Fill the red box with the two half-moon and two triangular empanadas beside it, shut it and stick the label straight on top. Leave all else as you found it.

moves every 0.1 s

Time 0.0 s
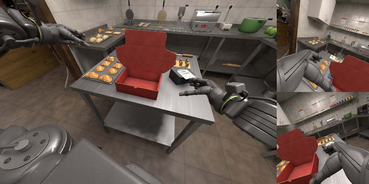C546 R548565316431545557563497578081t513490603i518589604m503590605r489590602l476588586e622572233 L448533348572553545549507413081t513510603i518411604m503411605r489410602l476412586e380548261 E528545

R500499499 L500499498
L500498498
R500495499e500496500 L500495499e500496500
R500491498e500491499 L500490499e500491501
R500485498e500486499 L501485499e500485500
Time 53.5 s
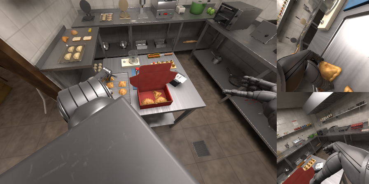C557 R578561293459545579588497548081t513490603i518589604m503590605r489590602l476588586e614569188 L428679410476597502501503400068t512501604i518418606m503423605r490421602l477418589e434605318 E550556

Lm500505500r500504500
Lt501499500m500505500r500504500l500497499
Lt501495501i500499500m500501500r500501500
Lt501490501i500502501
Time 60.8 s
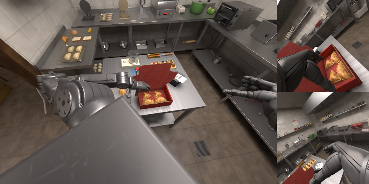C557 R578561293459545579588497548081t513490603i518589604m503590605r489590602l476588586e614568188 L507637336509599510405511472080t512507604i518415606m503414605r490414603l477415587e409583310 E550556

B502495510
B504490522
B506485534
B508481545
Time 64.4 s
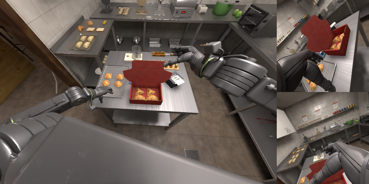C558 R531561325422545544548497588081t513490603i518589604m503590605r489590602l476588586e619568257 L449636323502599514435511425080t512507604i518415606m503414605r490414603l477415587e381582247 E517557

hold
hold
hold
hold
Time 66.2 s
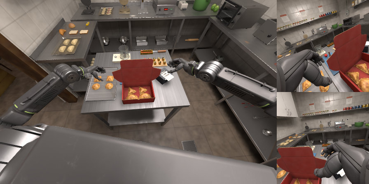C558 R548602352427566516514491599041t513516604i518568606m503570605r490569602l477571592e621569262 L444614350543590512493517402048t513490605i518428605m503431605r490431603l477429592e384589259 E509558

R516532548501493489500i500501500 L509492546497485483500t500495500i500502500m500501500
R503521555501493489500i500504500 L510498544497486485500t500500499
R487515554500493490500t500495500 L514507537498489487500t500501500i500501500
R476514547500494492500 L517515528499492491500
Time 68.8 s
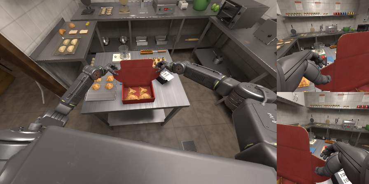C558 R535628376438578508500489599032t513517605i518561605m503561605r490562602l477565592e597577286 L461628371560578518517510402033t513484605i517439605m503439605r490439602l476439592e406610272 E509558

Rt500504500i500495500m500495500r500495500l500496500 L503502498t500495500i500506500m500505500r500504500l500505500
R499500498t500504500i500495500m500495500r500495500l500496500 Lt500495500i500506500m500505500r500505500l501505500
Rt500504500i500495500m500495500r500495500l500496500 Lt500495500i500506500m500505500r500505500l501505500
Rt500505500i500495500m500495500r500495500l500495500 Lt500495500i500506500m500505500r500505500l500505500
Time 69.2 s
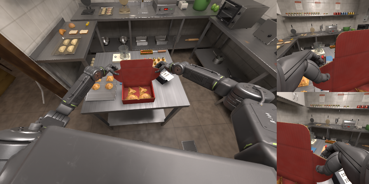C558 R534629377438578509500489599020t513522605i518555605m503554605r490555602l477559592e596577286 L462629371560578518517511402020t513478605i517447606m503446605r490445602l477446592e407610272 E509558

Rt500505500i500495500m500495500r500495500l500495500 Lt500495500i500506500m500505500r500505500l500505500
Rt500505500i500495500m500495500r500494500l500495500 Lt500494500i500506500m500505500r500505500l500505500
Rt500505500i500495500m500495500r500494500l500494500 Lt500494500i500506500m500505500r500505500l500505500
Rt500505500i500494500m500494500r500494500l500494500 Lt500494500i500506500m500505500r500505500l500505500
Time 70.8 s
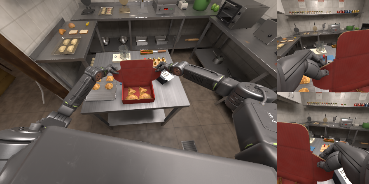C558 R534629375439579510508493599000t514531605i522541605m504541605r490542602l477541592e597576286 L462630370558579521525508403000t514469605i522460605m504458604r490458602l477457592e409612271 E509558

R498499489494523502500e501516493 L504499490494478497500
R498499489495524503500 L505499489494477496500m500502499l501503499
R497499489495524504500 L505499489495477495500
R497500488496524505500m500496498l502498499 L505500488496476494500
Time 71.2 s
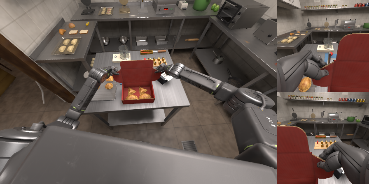C558 R534629373441578520533500594000t513531605i522540605m504541605r490542602l476542592e598582283 L462630367554578530548500412000t513469605i522460605m504458604r489457603l476457593e417618268 E509558

R496500487496523506500 L506501487497476494500
R495501486497523507500 L507501487498476493500
R495501486498523508500t503525489i494488494 L508501486499477492500t503476490i494512494l502503499e531514489
R494502486500523509500 L508502486500477490500
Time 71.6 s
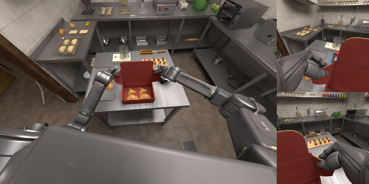C558 R533630369443575532557507582000t513531605i521540605m504542605r490543602l477541592e597588280 L463630364550575542570493429000t513469605i521459605m504458604r490458602l477458592e427624264 E509558

R494502486501522509500 L508502486501478490500
R494503486501522510500e489519495 L508503487502478490500
R494503486501522511500i498488495l501499500e489518495 L508503488503478489500t504476489i498512494m500503498r501505498
R493504486502521512500 L509504488504479489500
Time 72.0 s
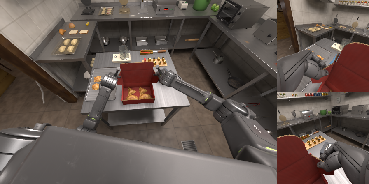C558 R532630366445569547574514566000t513531605i517542605m504543605r490543602l477541592e594595278 L465630361546569556584486448000t513469605i518458605m504457604r490458602l478459592e437628260 E509558

R493505486504520513500 L509505487506480488500
R493506485506519513500t504525489i502491497m500494498r500498499 L509506486508480488500t504477490i499511496
R493508484508519513500 L509508485510481488500r501505497l500500499
R492509484510518513500m500493497l499499499e482531481 L509509485512482489500e526503472
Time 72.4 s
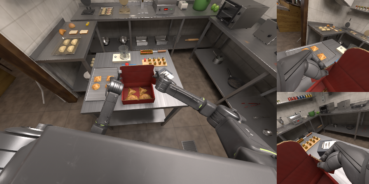C558 R531631363449560561584520551000t513531605i515542605m503543606r489543602l477541592e590602275 L467631358540560569591480465000t513469605i515458605m504456604r490457603l478459592e447630252 E509558

R493511483512516512500e480535474 L509511484514484491500i502510496l499500500e518502471
R494514481515512510500e480536467 L508514482516488493500e505501471
R496517480516508507500i501490496m501491496r501497499l499500500e484534463 L507517480516493495500e490500472
R498519479514502505500e490528461 L505519479514498497500i501511496r501505498e476499476
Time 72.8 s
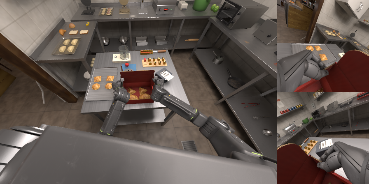C558 R530635357456542579590523538000t513531605i516541605m503544606r489544602l477542592e584613266 L469635352530542586595477478000t513469605i516457606m504455604r490456602l477459592e450631243 E509558

R499521480511498503500e495522462 L504521480511503499500e469498480
R500522480508494501500e499518464 L502523481508506500500e471496481
R500524481505493499500e499515466 L502524481505507501500i499512495m500506498l499501500
R500525483504494499500i498490496m501490495l499498500e496513468 L502526483503507501500
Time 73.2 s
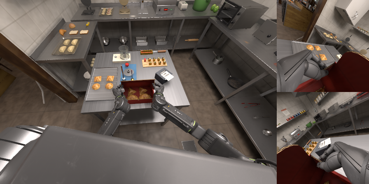C558 R530641351453533582588519543000t513531605i519542605m503545607r490545602l476542592e583620254 L470641346532532589594482473000t513469604i517457606m504455605r490455603l477458592e442630236 E509558

R500523486502495499500e495511473 L502524486501506501500
R500517491i498489495m501489494r500497499l501498499 L502517491
L501510495m500508496r500506497l500502499
hold
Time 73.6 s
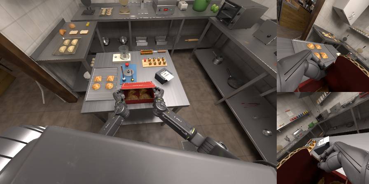C558 R531646347451531581587516546001t512531605i519543606m503545607r489544602l476540591e582623247 L470646343535531588594484469001t512468604i515456606m503454606r490455603l476459592e440629233 E509558

L501503499499501499500
Rt505526489i496487495l499500500
hold
Rt505526489i495486494
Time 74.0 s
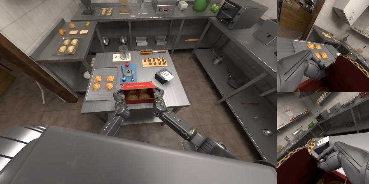C558 R531647347451532581587516546000t514530605i523542606m503545607r489544602l476540591e581623247 L470646342534531589594484469001t512469604i515456606m503454606r489456602l476460592e440629232 E509558

Rt503522491i492485493m501490495l501500500 Lt504479492i502512496m501507497l499500500
R499500500t501510497i497495498m501496498r500499500 Lt504483494i502509496m501506497r501505498
R500500499t500499500i503500500m500501500r500501500l500501500e499502495 L500502500t503486495i501508497m500505497r501504498
Rt500499500i503501500e498503493 Lt501488497i499507498m500504498
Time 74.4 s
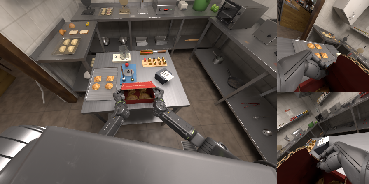C558 R531647347451532581587516546002t514530605i521543606m503545607r489544603l477540591e581623246 L470647342534531588594484469001t514469605i518457606m504455605r490456602l476459592e440629232 E509558

R500500498t500499500i502501500m500502500r500502500l499502500 Lt501489497i499505498l501501500
R501499497t500499500i501502501m500502500r500503500l499503500e496503491 Lt501490497r500502499
R502498496t500497499i500505500m500506499r500505500l500507500e496504489 Li499504499
R504496490t499490499i498513499m500510499r500510500l499513501e497504482 Lt501490497m500503499
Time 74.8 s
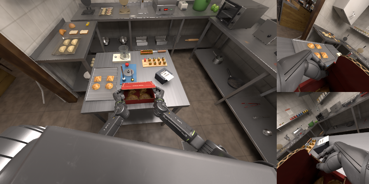C558 R531646346450532580587517547008t514527605i524546607m503549607r489548602l476544591e580624243 L470647342535532588594484469002t513471605i518457606m503455605r490456602l476460592e439629232 E509558

R508493482t499486500i496517499m500513499r501509499l500517501e501504475
R516489476501500500500t499483500i496515498m500514499r501512500l500518500e504503466 Lt501491498
R523486476t500484500i498517499m500515499r500514500l501517500e506502462
R532480481501499498500t500491500i498511500r500512500l500512500e518495469 Li500504499r500501499
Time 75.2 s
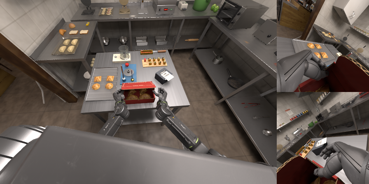C558 R535644339450532580586517547043t513509605i520564605m503565605r490562602l476565592e581625234 L470647342535532588593483469003t513471605i517457606m503455605r490456602l476460592e439629232 E509558

R537474488500497494500t500497500i498507500r500510500l501506500
R532465494500492487500t500501500l501503499
R520457498499486480500t500502500 Lt500491498r500501500
R508453500499482474500
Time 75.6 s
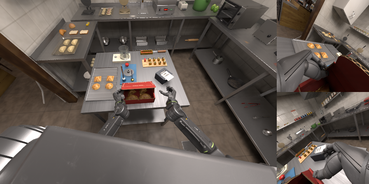C558 R546633336448538576584507554052t513507605i518571605m503571605r490571602l477572592e593620231 L470647342535532588593483469003t513471605i518456606m503455605r489456602l476460592e439629232 E509558

R499452501499481471500l500501500e542467528
R492456501499480470500e534469532
R484460503499480470500e525472536
R471469505499480470500e509481541
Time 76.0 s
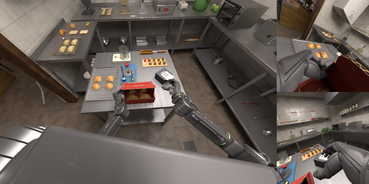C558 R545620336448555565570484569051t513507605i518571605m503571605r490571602l477573592e605610241 L470647342535532588593483469003t513471605i518456606m503455605r489456602l476460592e439629232 E509558

R458476508499480470500e494489548
R445486510499480471500e479497553
R436492512499481471500e467500557
R430496512499481472500e459499559
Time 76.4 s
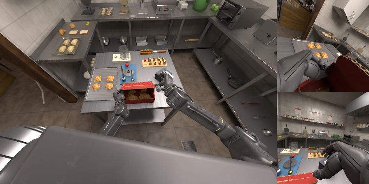C558 R528613339458574552540464584051t513508605i518571605m503571605r490571602l477573592e600607258 L470647342535532588593483469003t513471605i518456606m503455606r489456602l476460592e439629232 E509558

R428496512499481472500e453494559
R428498512499481472500e450489556
R430499511499481472500e448485552
R439507506499483475500e454486540 Lm500504498l499500500
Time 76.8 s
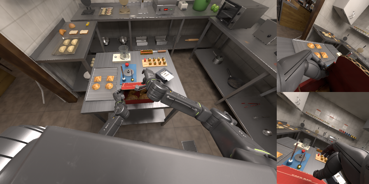C558 R505613343474586544508456590051t513508605i518571605m503571605r490571602l477573592e583605277 L470647342535532588593483469003t513471605i518456606m503455606r489456602l476460592e439629232 E509558

R451514499499485478500
R465520494499488483500
R475523491499490486500
R485518492499493491500
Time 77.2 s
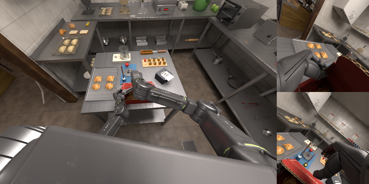C558 R492619343488591540484458589051t513508605i518571605m503571605r490571602l477573592e573603284 L470647342535532588593483469003t513471605i518456606m503455605r489456602l476459592e439629232 E509558

R492510495
hold
R500501499500500500500
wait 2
R500500498 Lt500494499i500503499m501502499
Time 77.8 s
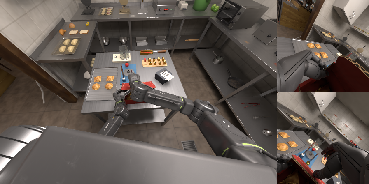C558 R490622341491591540480459589050t513508605i518571605m503571605r490571602l477573592e571603284 L470647342535532588593483469003t513471605i518456606m503455605r489456602l476459592e439629232 E509558

R501501498t500499500 Lt500499500i500501500m500501500r500501500
R501501497 Lt500501500i500499500m500499500r500499500l500499500
R501501497 Li500498500m499498500r500498500l500498500
Lt500501499i500497500m500497499r500497500l500497500
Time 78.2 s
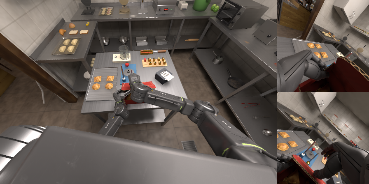C558 R490623341491591540480459589050t512509605i518571605m503571605r490571602l477573592e572603283 L470647342536532588593483468007t512474606i518456606m503454605r489454602l476458592e439629232 E509558

Rt500498500 L501500498t500502499i500496500m500497500r500497500l500497500
L498497490t500506499i500487499m500493500r500492500l500492500
Rt500497499 L495493481t500507499i500483498m500492500r500491500l500485500
L491489474t500503499i500485498r500492500l500488500
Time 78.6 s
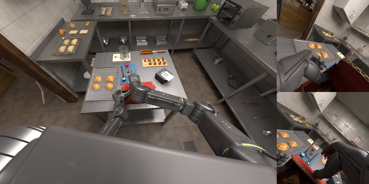C558 R490623340491591539480459589050t513508604i518571605m503571605r490571602l477573592e572603283 L469646338536532588593483468022t512480605i518444605m503446605r489446602l476447592e438628229 E509558

R500500498 L487487472t500499500i500495499l500493500
Rt500497500 L477485475i500502500l501497500e475489478
R500501498 L468483483500502502500
R501506493501500500500t500496500 L467485502498510506500i500502501
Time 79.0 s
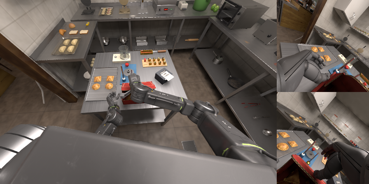C558 R490623341491591540480459589050t513508604i518571605m503571605r490571602l477573592e571603283 L461641331537533587593484467022t512478605i518443605m503444605r489443602l477442592e431625222 E509558

R501512488502500500500 L472488521495518511500
R501517484503500500500t500496500 L482493536494524515500e437483549
R501519484503500501500 L491497544493527517500
R502520484504500501500e505510488 L497500547492528517500
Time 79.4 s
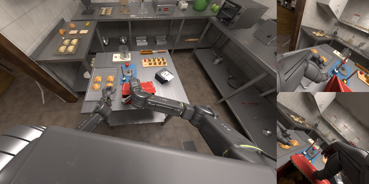C558 R490628336491590542480456588051t512507604i518571605m503571605r490571602l477573592e573606280 L456640343552546572582495444022t512478605i518444606m503444605r489443602l477442592e412619234 E509558

R502521484504500501500t501497501 L502501548492529518500
R503521485504500501500 L506503548492529518500
R502522485504500501500 L511505549492529518500
R502522486505500501500 L518509550491528518500
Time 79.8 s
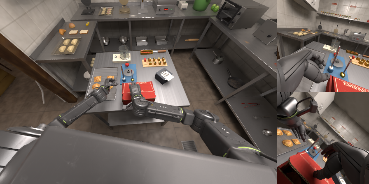C558 R491635331490588547480452586051t513507605i518571605m503571605r490571602l477573592e575610275 L459642358561563548559503420021t512478605i518444606m503444605r489443602l477442592e400610257 E509558

R502523487505500501500 L526513550491528518500
R502523488505500501500 L534517550492528517500
R502524489505500502500e501509488 L540519548492527517500
R502523490505500502500e500508489 L543521545493526516500
